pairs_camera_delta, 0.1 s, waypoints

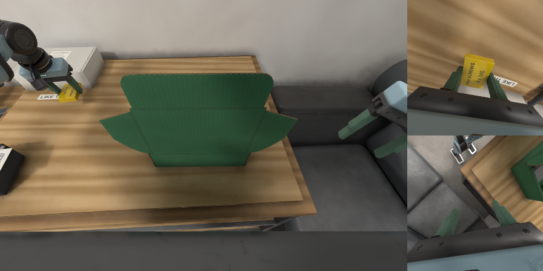R 345 14 379, -27 58 77, -88 -47 5, 76. L -464 -155 605, -5 37 93, -98 15 -11, 54. Base. Head 0 55. Camera 1286, 0 -57 -82

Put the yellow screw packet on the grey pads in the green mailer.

R: position x=+1 y=+0 z=+0 rotation rx=-0.2 ry=-0.1 rz=-0.2 | L: position x=+24 y=-20 z=-41 rotation rx=-1.4 ry=+3.9 rz=+8.1 grip=-4 | base forward=+0 left=+0 turn_left=+0.0 | head pan=-0.1 tilt=+0.0
